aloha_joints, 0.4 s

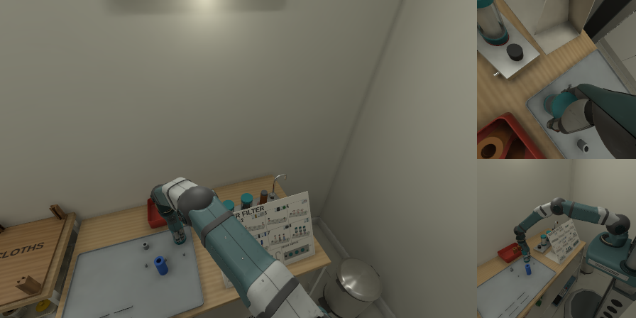R joints -23 72 59 50 -167, 670 239 94, 58 10 -81, -79 -14 -59, 70, tips 15 42 125, 23 126 114, 3 128 119. Torso joints 756. Base. Camera 22 146 940, 74 -25 -62, -32 -95 0
[-0.407, 1.253, 1.022, 0.879, -2.911, 0.73, 0.015, 0.042, 0.125, 0.023, 0.126, 0.114, 0.003, 0.128, 0.119, 0.756, 0.000, 0.000, 0.000]

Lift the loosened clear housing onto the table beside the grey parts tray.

[-0.407, 1.252, 1.023, 0.878, -2.911, 0.99, 0.008, 0.025, 0.127, 0.026, 0.130, 0.111, 0.003, 0.141, 0.111, 0.756, 0.000, 0.000, 0.000]
